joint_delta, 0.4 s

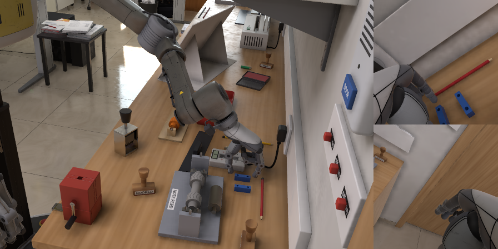R joints 7 47 4 131 41 -93 28, 525 -424 230, 0 0 -100, 100 0 0, 104, tips 9 -10 133, 25 112 135, 7 113 135, -11 113 131. L joints 53 27 -68 67 24 -62 82, 786 159 32, 1 -2 -100, -95 -31 -1, 33, tips 13 -17 134, 16 -84 136, 6 -47 80, -11 -43 71. Torso joints 889. Base. Camera 988 -705 690, -35 79 -51, 90 44 6

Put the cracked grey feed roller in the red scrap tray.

R499500500499499501499500 L516501504619497378540491t501495500i500508500m500500500 B500500500
